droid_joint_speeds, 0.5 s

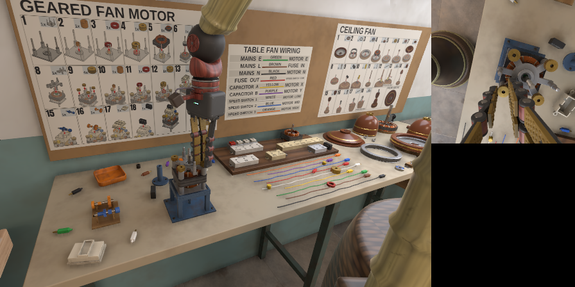R joints -48 11 35 96 0 38 96, 378 392 171, 0 0 -100, 74 68 0, 18. Torso joints 273. Camera -174 368 459, 91 -1 -41, 1 -100 4

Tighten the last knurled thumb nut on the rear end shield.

[0.00, 0.01, 0.00, -0.01, 0.01, 0.02, 1.78, 0.79, 0.000]
